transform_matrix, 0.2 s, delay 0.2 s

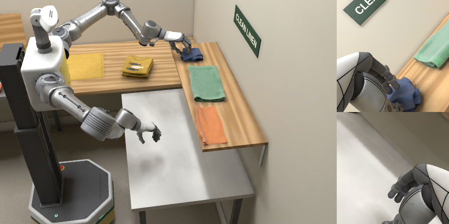R 510 -251 892, 5 2 -100, 96 26 5, 44, tips 14 20 134, 24 81 136, 7 81 135, -11 81 132. L 764 152 1148, 50 0 -87, -81 34 -47, 26, tips 15 -30 134, 26 -71 136, 6 -72 136, -11 -70 132. Base. Camera 411 -1580 2194, 11 76 -64, 99 -15 0
right matrix: -0.262 0.964 0.049 0.510 0.965 0.261 0.020 -0.251 0.006 0.053 -0.999 0.892; gripper: 0.044; thumb: 0.014 0.020 0.134; index: 0.024 0.081 0.136; middle: 0.007 0.081 0.135; ring: -0.011 0.081 0.132
left matrix: -0.294 -0.815 0.500 0.764 -0.940 0.341 0.003 0.152 -0.172 -0.469 -0.866 1.148; gripper: 0.026; thumb: 0.015 -0.030 0.134; index: 0.026 -0.071 0.136; middle: 0.006 -0.072 0.136; ring: -0.011 -0.070 0.132
base: 0.000 0.000 0.000

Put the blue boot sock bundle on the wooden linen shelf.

right matrix: -0.261 0.964 0.049 0.510 0.965 0.261 0.021 -0.251 0.007 0.053 -0.999 0.892; gripper: 0.045; thumb: 0.013 0.020 0.134; index: 0.025 0.081 0.135
left matrix: -0.293 -0.815 0.500 0.762 -0.940 0.340 0.003 0.153 -0.172 -0.470 -0.866 1.151; gripper: 0.045; thumb: 0.014 -0.020 0.134; index: 0.025 -0.081 0.135; middle: 0.006 -0.081 0.135; ring: -0.011 -0.081 0.131
